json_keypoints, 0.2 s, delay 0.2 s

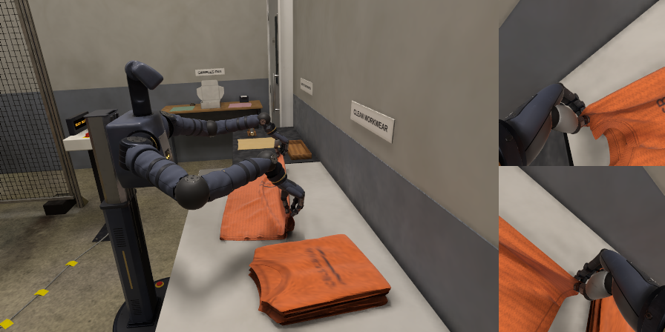R 596 -246 930, -10 0 -100, 100 0 -10, 1, tips 15 34 125, 22 50 126, 5 51 126, -12 47 122, -28 49 109. L 652 375 929, -10 0 -100, -100 0 10, 1, tips 16 -37 124, 20 -55 125, 5 -51 127, -12 -47 122, -27 -49 109. Base. Camera 415 -1249 1499, 3 93 -36, 100 -6 -5
{"right": {"points": [608.2, -246.0, 1049.2, 585.8, -246.0, 930.8, 607.0, -246.0, 928.7], "thumb": [14.9, 34.2, 125.2], "index": [22.2, 49.9, 125.6], "middle": [5.2, 51.2, 126.3], "ring": [-12.3, 47.2, 122.0], "little": [-28.0, 49.1, 109.3]}, "left": {"points": [663.6, 375.3, 1048.3, 641.4, 375.3, 929.9, 662.4, 375.3, 927.8], "thumb": [16.0, -37.1, 124.5], "index": [19.6, -55.4, 124.9], "middle": [4.9, -50.9, 127.0], "ring": [-12.5, -47.1, 121.7], "little": [-27.1, -48.8, 109.3]}, "base": [0.0, 0.0, 0.000]}

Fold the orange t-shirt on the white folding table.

{"right": {"points": [628.3, -246.2, 1023.8, 606.9, -246.3, 905.3, 626.8, -246.2, 903.4], "thumb": [18.5, 67.6, 110.1], "index": [18.6, 32.7, 117.5], "middle": [5.0, 40.4, 120.6], "ring": [-12.3, 47.6, 121.8], "little": [-27.9, 49.7, 109.2]}, "left": {"points": [684.4, 375.4, 1024.1, 663.1, 375.6, 905.6, 683.3, 375.6, 903.7], "thumb": [19.1, -67.9, 109.9], "index": [19.6, -41.0, 118.8], "middle": [5.0, -39.0, 120.9], "ring": [-12.5, -47.8, 121.7], "little": [-27.9, -49.5, 109.3]}, "base": [0.1, 0.0, 0.000]}
